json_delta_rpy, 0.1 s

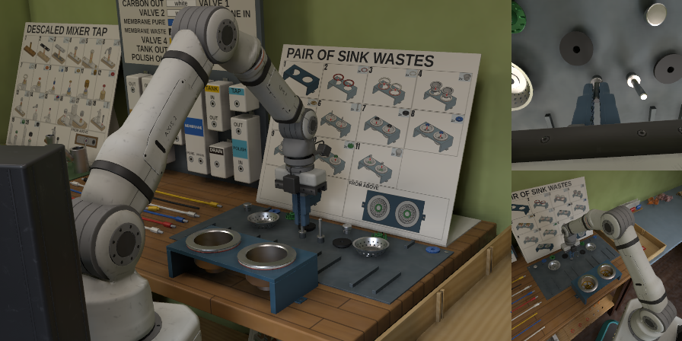R 617 -195 44, 0 -1 -100, -40 -92 1, 7. Camera -828 -525 618, 92 27 -29, 27 -96 -5

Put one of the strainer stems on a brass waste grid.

{"arm": {"position": {"x": -1.2, "y": 0.5, "z": 12.7}, "grip": 0.04}}
